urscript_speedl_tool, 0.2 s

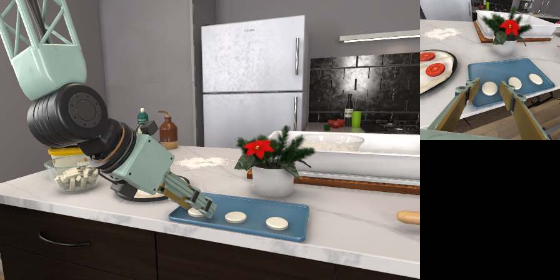R -40 253 617, 52 65 56, 73 0 -68, 63. Base. Camera 286, 0 17 99, 100 2 0

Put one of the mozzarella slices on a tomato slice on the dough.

speedl(in_tool([-0.002, -0.001, 0.003, 0.00, 0.00, 0.00]), a=5)
rq_move(164)
set_base([0.000, 0.000, 0.00])
